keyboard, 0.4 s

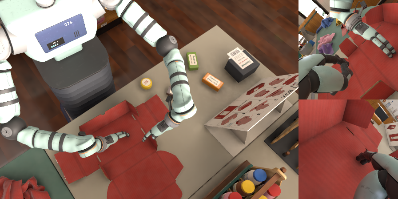R -153 1127 330, 1 100 0, 85 -1 52, 81, tips 13 -32 88, 18 111 89, 4 113 88. L 36 1007 329, -8 100 -5, 80 10 59, 0, tips 27 -66 80, 24 -92 102, 4 -33 54. Base. Camera 1123, 1 90 44, 100 -1 0

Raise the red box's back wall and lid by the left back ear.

R> middle 0 -1 1 L> a3 f1 s6 e2
